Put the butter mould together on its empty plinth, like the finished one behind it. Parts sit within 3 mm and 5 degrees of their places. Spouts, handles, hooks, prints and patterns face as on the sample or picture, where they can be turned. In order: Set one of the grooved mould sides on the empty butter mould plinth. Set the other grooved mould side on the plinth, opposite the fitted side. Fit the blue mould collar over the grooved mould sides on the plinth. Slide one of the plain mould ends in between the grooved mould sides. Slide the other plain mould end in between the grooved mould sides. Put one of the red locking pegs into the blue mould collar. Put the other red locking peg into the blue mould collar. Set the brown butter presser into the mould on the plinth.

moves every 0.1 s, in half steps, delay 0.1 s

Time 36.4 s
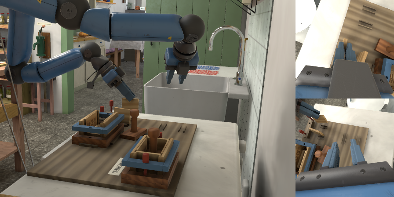C513 R528553528489574567599500516030e455501484 L493577569569572494491500400008e378560587

L476436453500504500500
L464448423500508500500
L454462401500510500500
L450476394500512500500
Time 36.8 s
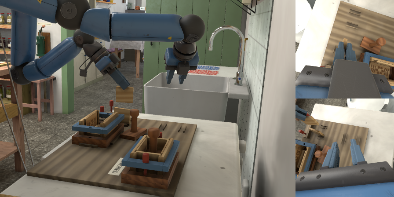C513 R528553528489574567599500516030e455501484 L485564553568572491486500401008e383561590

L452490395498512501500
L459500412498510501500
L468508430
L478514452500504500500
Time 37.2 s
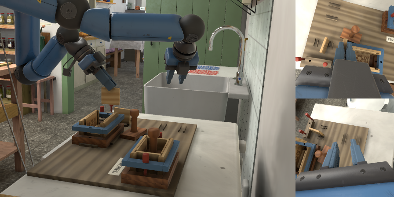C513 R528553528489574567599500516030e455501484 L476563534568572486480500402008e388561591

L486514473500504500500
L493510490
hold
L500500500
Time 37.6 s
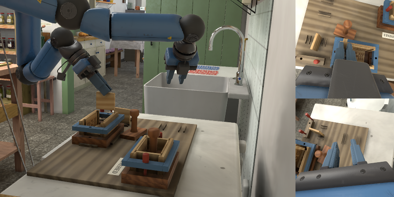C513 R528553528489574567599500516030e455501484 L474565530567572485478500402008e388561591

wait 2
L500504500
L502508499498500501500
L500510500
L500512500
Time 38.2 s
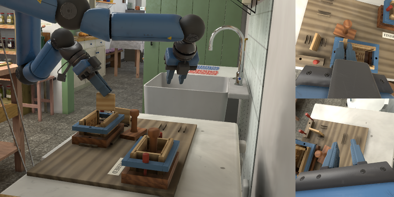C513 R528553528489574567599500516030e455501484 L475566530567572484478499402008e387561592

L500516500
L498520501
L498526501
L499530498
